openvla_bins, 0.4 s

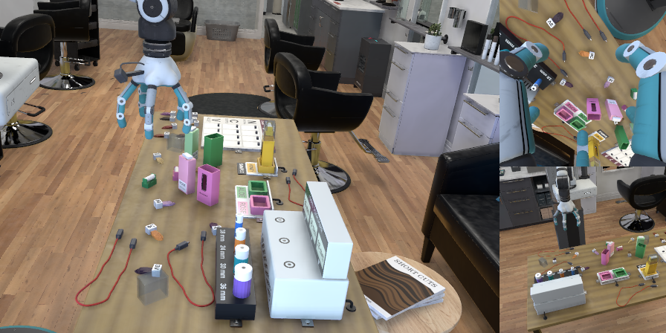R -209 -102 1146, -8 91 40, 4 -40 92, 131, tips 0 -74 147, 70 -23 147, 43 59 147, -43 59 147, -70 -23 147. Camera 703, 8 -91 -41

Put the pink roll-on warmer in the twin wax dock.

157 127 193 125 158 142 166 128 136 128 118 131 128 121 120 128 135 120 128 138 131 128
